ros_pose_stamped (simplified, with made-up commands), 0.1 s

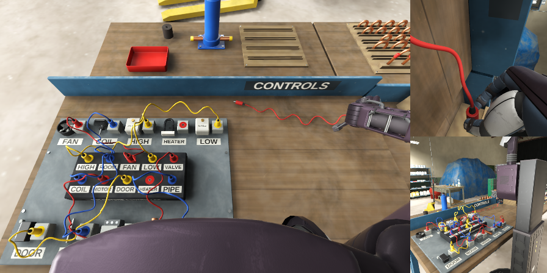R 490 -584 63, -12 -79 -60, 99 -15 0, 4, tips 12 26 104, 13 50 105, 5 37 55, -8 33 50, -18 34 45. Base. Head 0 62. Camera 115 -3 612, 47 0 -88, 0 -100 0
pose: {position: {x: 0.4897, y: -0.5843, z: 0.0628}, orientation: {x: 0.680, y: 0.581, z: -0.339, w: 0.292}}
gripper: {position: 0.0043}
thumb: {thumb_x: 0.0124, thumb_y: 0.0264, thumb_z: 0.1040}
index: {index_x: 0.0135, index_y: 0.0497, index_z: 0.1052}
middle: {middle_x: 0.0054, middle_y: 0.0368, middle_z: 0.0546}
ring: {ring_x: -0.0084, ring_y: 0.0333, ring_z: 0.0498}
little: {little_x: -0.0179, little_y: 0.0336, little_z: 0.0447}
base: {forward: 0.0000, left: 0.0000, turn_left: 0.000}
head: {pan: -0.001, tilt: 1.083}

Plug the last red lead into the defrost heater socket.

pose: {position: {x: 0.4898, y: -0.5820, z: 0.0663}, orientation: {x: 0.680, y: 0.581, z: -0.339, w: 0.292}}
gripper: {position: 0.0000}
thumb: {thumb_x: 0.0136, thumb_y: 0.0380, thumb_z: 0.1004}
index: {index_x: 0.0150, index_y: 0.0401, index_z: 0.1022}
middle: {middle_x: 0.0054, middle_y: 0.0378, middle_z: 0.0527}
ring: {ring_x: -0.0084, ring_y: 0.0343, ring_z: 0.0478}
little: {little_x: -0.0179, little_y: 0.0346, little_z: 0.0427}
base: {forward: -0.0001, left: 0.0001, turn_left: 0.000}
head: {pan: 0.002, tilt: 1.082}
